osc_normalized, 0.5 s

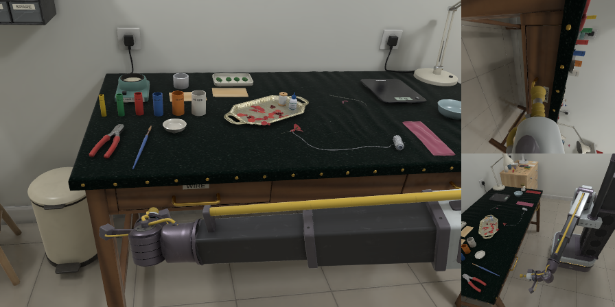R 439 778 78, 92 0 -38, 37 26 89, 40. Camera -288 722 695, 84 -14 -53, -14 -99 4

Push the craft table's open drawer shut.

done
